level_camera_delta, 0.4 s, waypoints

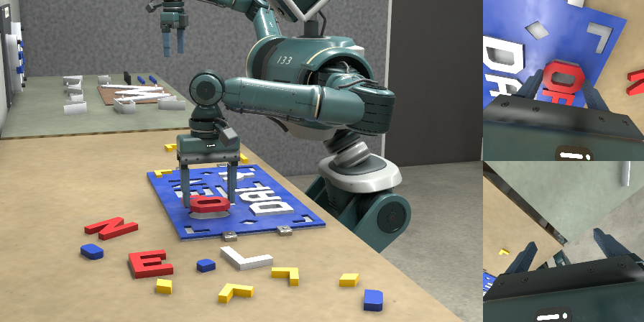R -212 192 2153, 0 100 0, 25 0 97, 110. L -62 383 1220, 0 100 0, -97 0 -26, 75. Base. Camera 422, 0 25 97, 100 0 0

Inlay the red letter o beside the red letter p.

R500500500 L501507501500499500494 B500500500
